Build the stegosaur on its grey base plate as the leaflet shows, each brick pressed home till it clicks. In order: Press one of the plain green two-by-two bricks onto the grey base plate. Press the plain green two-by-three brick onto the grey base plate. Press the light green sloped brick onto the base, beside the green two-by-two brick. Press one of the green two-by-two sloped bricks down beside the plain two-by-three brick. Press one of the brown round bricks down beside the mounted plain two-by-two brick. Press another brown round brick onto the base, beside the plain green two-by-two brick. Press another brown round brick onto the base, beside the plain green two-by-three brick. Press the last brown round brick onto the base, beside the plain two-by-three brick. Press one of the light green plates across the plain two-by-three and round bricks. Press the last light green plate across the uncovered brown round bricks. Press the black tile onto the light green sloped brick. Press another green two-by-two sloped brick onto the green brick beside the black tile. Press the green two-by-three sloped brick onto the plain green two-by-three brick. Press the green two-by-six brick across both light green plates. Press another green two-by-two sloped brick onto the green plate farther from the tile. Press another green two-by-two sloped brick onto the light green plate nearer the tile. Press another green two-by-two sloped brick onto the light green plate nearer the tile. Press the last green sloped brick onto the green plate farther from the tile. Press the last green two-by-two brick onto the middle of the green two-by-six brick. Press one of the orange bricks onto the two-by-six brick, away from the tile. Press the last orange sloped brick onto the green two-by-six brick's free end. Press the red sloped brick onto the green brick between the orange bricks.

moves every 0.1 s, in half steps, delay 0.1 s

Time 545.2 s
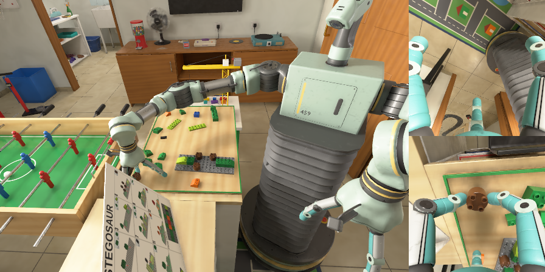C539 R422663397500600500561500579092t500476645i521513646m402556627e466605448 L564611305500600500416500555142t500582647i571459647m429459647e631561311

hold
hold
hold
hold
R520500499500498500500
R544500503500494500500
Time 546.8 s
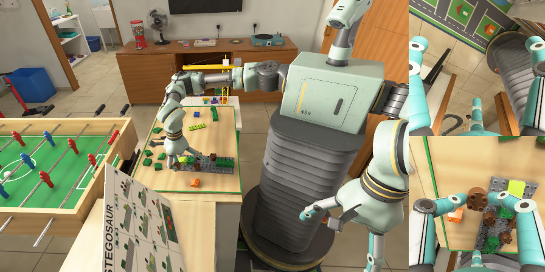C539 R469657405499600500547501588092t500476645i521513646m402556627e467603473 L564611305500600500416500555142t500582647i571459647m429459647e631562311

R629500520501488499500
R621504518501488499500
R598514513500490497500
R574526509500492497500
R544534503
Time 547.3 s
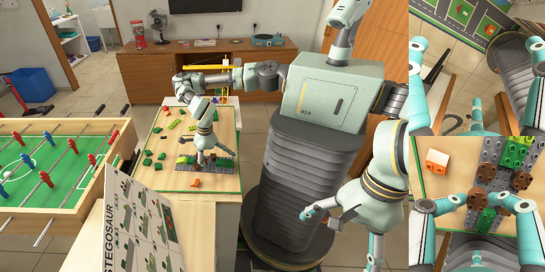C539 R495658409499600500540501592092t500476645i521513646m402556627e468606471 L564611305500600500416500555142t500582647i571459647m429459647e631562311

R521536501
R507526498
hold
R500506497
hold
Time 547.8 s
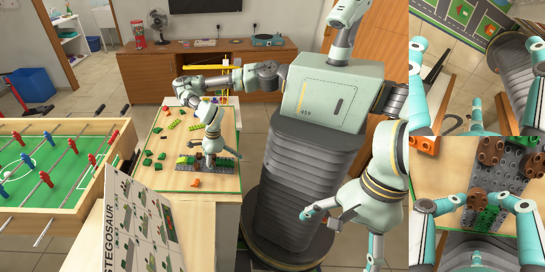C539 R499663410500600500538500592092t500476645i521513646m402556627e468608471 L564611305500600500416500555142t500582647i571459647m429459647e631562311

hold
R500506494503500503500
R500510494504500504500
R500512494
R500514494
R500514497
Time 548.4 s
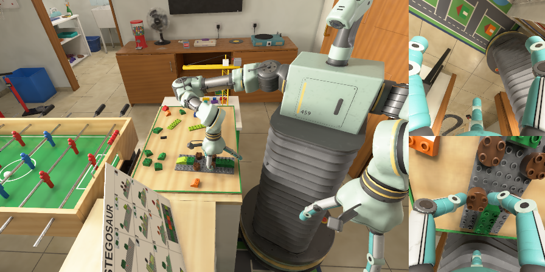C539 R499665409499600501538499592092t500476645i521513646m402556627e468609469 L564611305500600500416500555142t500582647i571459647m429459647e631562311

R500512497
R500510497
R500510497
R500510497
R500508497
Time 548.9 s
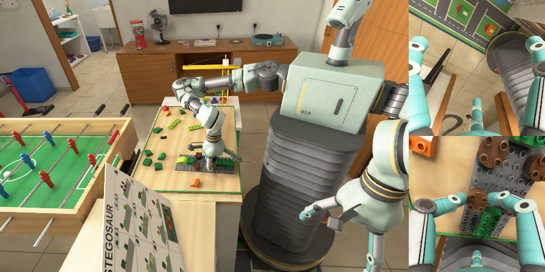C539 R499666409499600501538499592092t500476645i521513646m402556627e468610469 L564611305500600500416500555142t500582647i571459647m429459647e631562311

R500508497
hold
hold
Rt500488500i510505500
Rt500485500i508505499
Rt500485499i508505498
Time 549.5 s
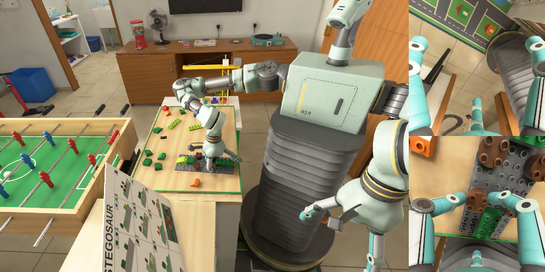C539 R499667409498600501538499592098t500470645i525514646m402556627e468610469 L564611305500600500416500555142t500582647i571459647m429459647e631562311

Rt500497500i505504500
Rt500503501i502501501
Rt500505502i500499502
hold
hold
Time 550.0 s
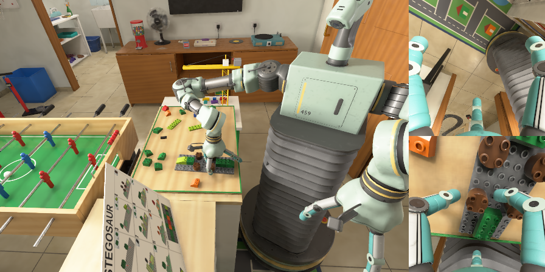C539 R499667409499600501538499592105t500466647i530517646m402556627e468610469 L564611305500600500416500555142t500582647i571459647m429459647e631562311

Rt500501500
Ri499500500
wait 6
R500490497
R500476497
R500466497
R498466496499500499500
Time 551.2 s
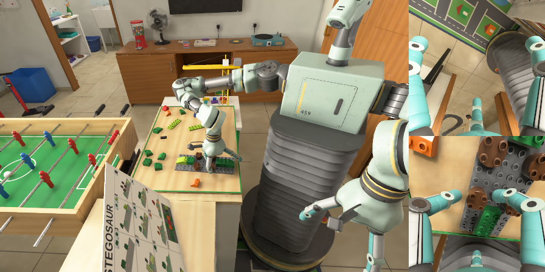C539 R499664409498600501538499592104t500466647i529517646m402556627e468609469 L564611305500600500416500555142t500582647i571459647m429459647e631562311

R494474497
R487484496
R490492496499498499500
hold
hold
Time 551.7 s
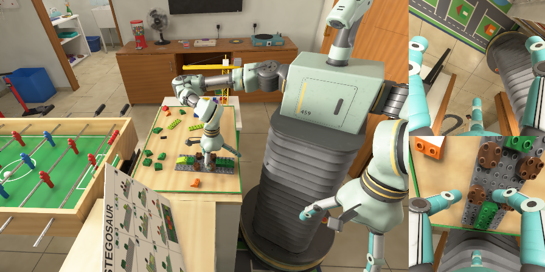C539 R497660409499600500538500593104t500466647i529517646m402556627e467607470 L564611305500600500416500555142t500582647i571459647m429459647e631562311

hold
Rt500510500i492495500
Rt500507504i493496502
Rt500508504i493496502
Rt500512501i493496502
Rt500517497i493496501
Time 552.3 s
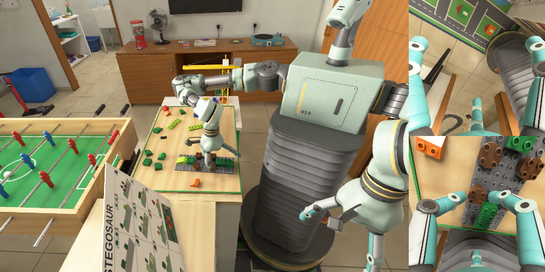C539 R497660409500600500538500593093t500475650i522513648m402556627e468607470 L564611305500600500416500555142t500582647i571459647m429459647e631562311

Rt500514497i491495500
Rt500508498i490494498
Rt500503499i490494497
hold
hold
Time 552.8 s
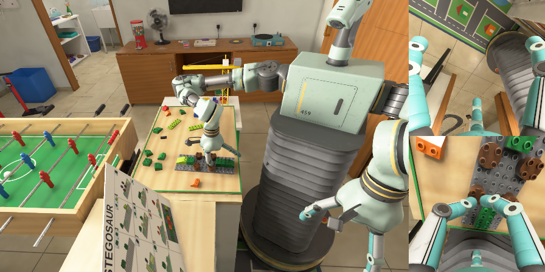C539 R497660409500600500538500593072t500492647i509505647m402556627e468607470 L564611305500600500416500555142t500582647i571459647m429459647e631562311

R498508496501500499500
R497516497
R499522499
R500526500
R501530501
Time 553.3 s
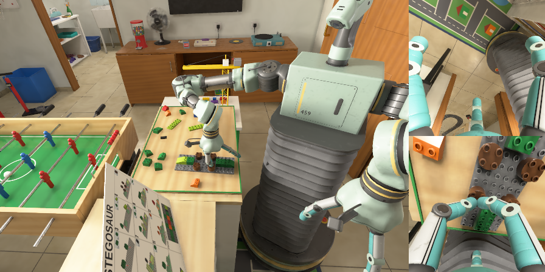C539 R497662409500600500538500593070t500492646i508504647m402556627e468608471 L564611305500600500416500555142t500582647i571459647m429459647e631562311

R502538504
R502534504t500498502
Rt500495504
Rt500493505i501497501
Rt500491507i502496502
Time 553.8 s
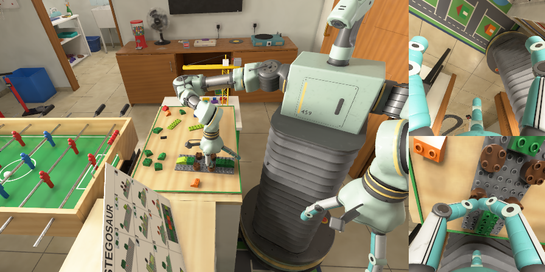C539 R497663409499600498538502593068t500495645i506506646m402556627e468608471 L565611305500600500416500554142t500582647i571459647m429459647e631562311

R502526507t500489507i503494502
R502520504t500488507i503493502
R501512501t500487506i502496500
R500504500t500488504i500499499
R500494497t500490501i500501498
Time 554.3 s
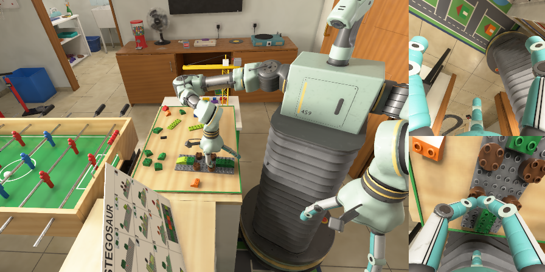C539 R497662409500600499538501593070t500492648i508503648m402556627e468608471 L564611305500600500416500555142t500582647i571459647m429459647e631562311

R500484497t500492499
R501484496t500499497
Rt500506498i500501500
Rt500506500
R500500497
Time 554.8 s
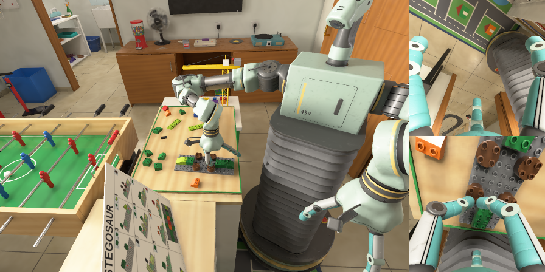C539 R497660409500600500538500593072t500489646i507504646m402556627e468607470 L564611305500600500416500554142t500582647i571459647m429459647e631562311

Rt500502500
hold
Rt500501500
Rt500491500i507504500
Rt500491498
Rt500490499i507504500
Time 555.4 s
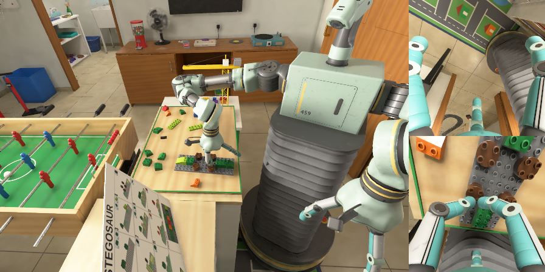C539 R497660409500600500538500593078t500484646i511507646m402556627e468607470 L564611305500600500416500555142t500582647i571459647m429459647e631562311

Rt500486500i507504499
Rt500484501i508504499
Ri509505500
Ri511506501
Ri509505501
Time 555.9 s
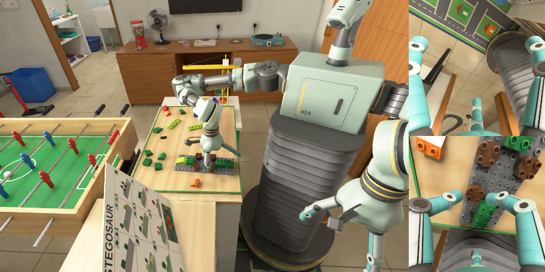C539 R497660409500600500538500593099t500467646i523513646m402556627e468607470 L564611305500600500416500555142t500582647i571459647m429459647e631562311

hold
hold
R489504514500512500500t500496494i503502491m534481520
R477504536500522500500t500500490i500500487m537479520
R462504563500538500500t500502489m530483513
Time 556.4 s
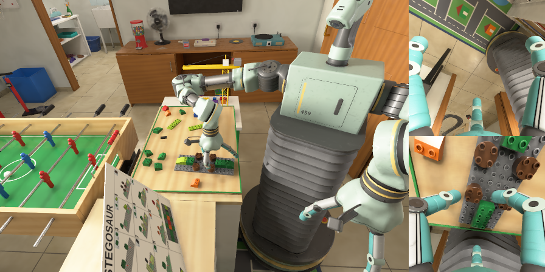C539 R496660412500600500543499590085t500465640i528516639m427542644e468606474 L564611305500600500416500555142t500582647i571459647m429459647e631562311

R451504581500546500500t500501494m516490503
R441506601500558500500t500500498m512493500
R434508614500566500500m511494500
R429508622500570500500t500499501m511494500
R426506625500572500500m511494500
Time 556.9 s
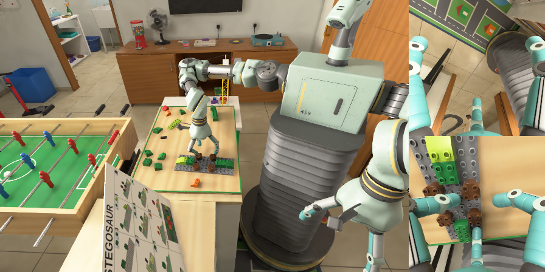C539 R483661434501600500576500565067t500466635i528516634m450529646e476592500 L564611305500600500416500555142t500582647i571459647m429459647e631562311

R426506625501572501500t500499502m511494500e582400611
R426506628501574501500t500496506m511494498e585416597
R426506628501574501500t500496505m510494493e583432584
R426506628500574500500t500497503m510494489e578444571
R426508628500572500500t500503499i496498499m504497501e573460563 L498502496
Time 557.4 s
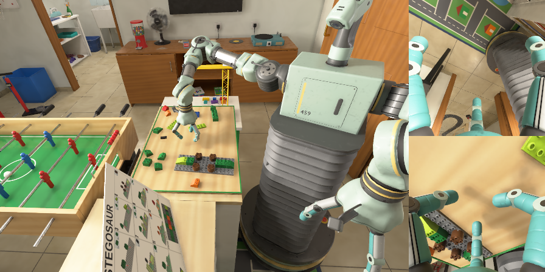C539 R467662461501600500599499516057t500461641i528516634m467519640e491577518 L564611305500600500416500555142t500582647i571459647m429459647e631562311

R427508627501572501500t500513494i489494494m511493500
R430506621501568501500t500504495i501500500m503498494
R435506612501564501500t500501495m500500495
R445504594501554501500i506503503m497502495
R457504575501544501500t500503500i495497498m503498500
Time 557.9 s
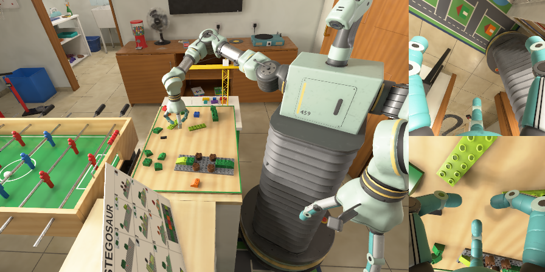C539 R454663485501600499596499471048t500468634i527515633m472516636e498574524 L564611305500600500416500555142t500582647i571459647m429459647e631562311

R466504556501532501500t500509498i486492493m513493495
R473504543501526501500t500499499i502501500m500500498
R484502526t500496499
R492500512
R499500501500502500500
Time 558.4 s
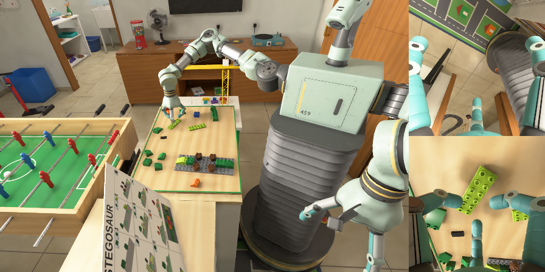C539 R448664496500600500587500451045t500468633i526515632m474515633e500574525 L564611305500600500416500555142t500582647i571459647m429459647e631562311

Ri501501501
hold
hold
R501510496
R503518494503500500500
R503528494
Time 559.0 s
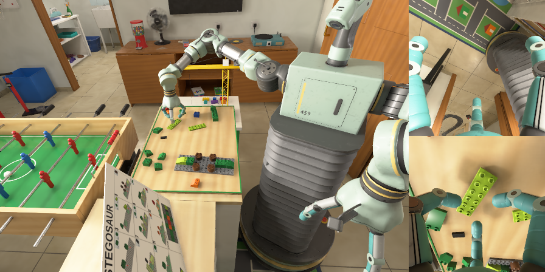C539 R448665496500600500587500450049t500467633i528516633m472516633e500574525 L564611305500600500416500555142t500582647i571459647m429459647e631562311

R500534494
R501538496
R500538497
R500530497e506514508
R500522497
